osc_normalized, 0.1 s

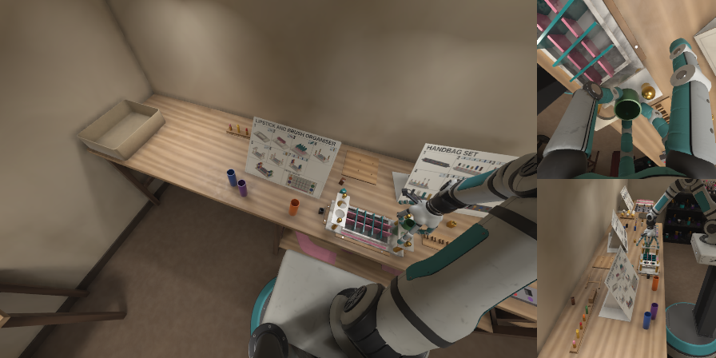R 485 -214 913, 1 0 -100, -1 -100 0, 35, tips 0 -23 146, 92 -30 144, 16 22 146, -15 22 146, -89 -29 145. Base. Camera 8 211 1676, 52 20 -83, 36 -93 0

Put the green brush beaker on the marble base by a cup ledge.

[0.000, 0.000, 0.000, 0.000, 0.000, 0.000, 0.57, 0.000, -0.044, 0.013, 0.000, 0.000, 0.000, 0.031, 0.038, 0.019, -0.019, 0.031, 0.013, 0.000, 0.000, 0.000, 0.000, 0.000, 0.000]
